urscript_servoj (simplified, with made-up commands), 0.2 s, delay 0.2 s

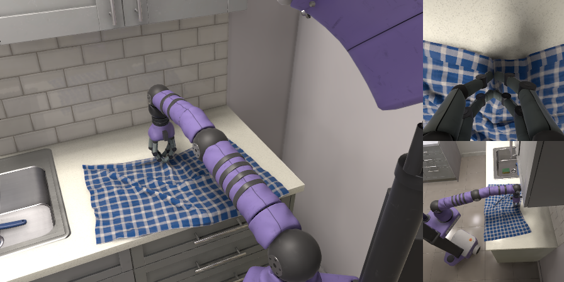R joints 53 73 2 24 -2 83 97, 489 -555 956, 1 -1 -100, -85 -52 0, 0, tips 19 -7 148, 18 9 148, -18 5 147, -18 -6 147. Torso joints 584. Camera 168 629 1860, 10 -82 -57, -99 -12 0
servoj([0.9224, 1.2711, 0.0434, 0.4122, -0.0393, 1.4425, 1.6873])
rq_move(255)
set_thumb([0.019, -0.007, 0.148])
set_index([0.018, 0.009, 0.148])
set_middle([-0.018, 0.005, 0.147])
set_ring([-0.018, -0.006, 0.147])
set_torso([0.584])

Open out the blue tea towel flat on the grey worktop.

servoj([0.9222, 1.2471, 0.0408, 0.4158, -0.0382, 1.4500, 1.6890])
set_thumb([0.019, 0.012, 0.139])
set_index([0.018, -0.017, 0.135])
set_middle([-0.018, -0.018, 0.135])
set_ring([-0.018, 0.017, 0.136])
